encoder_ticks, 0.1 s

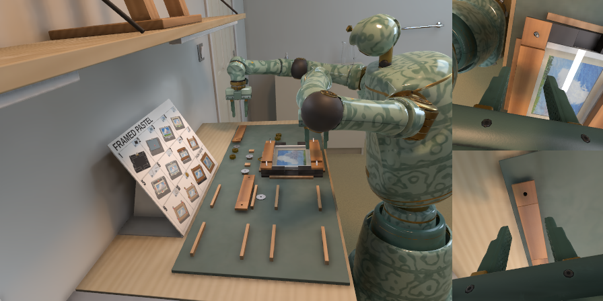R joints 114 28 -89 58 -127 120 78, 669 -242 93, 2 1 -100, -100 -2 -2, 45. L joints 124 40 -89 136 145 -108 40, 354 131 95, -1 0 -100, 100 0 -1, 45. Torso joints 190. Base. Camera 414 1149 531, 22 -89 -40, -98 -19 -10
3343,2364,1039,2703,598,3408,2937,45,3462,2503,1037,3599,3692,822,2509,45,190,0,0,2048

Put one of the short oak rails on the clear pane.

3316,2359,1048,2716,595,3385,2967,45,3462,2503,1037,3598,3692,822,2508,45,190,0,0,2048
